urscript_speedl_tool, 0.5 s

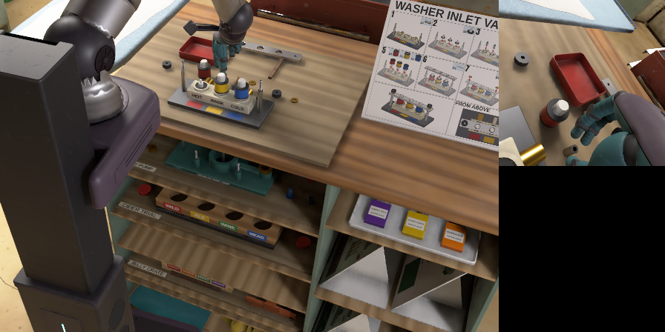R -44 904 1344, 0 100 0, -18 0 98, 20, tips 15 30 124, 24 65 126, 7 64 125, -10 41 66, -22 40 59. Base. Camera 1856, 2 68 73, 100 -3 0

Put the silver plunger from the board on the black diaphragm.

speedl(in_tool([-0.003, 0.005, 0.002, 0.00, 0.00, 0.00]), a=5)
rq_move(203)
set_thumb([0.000, 0.000, 0.000])
set_index([0.000, 0.000, 0.000])
set_middle([0.000, 0.000, 0.000])
set_ring([0.000, 0.000, 0.000])
set_little([0.000, -0.001, 0.002])
set_base([0.000, 0.000, 0.000])
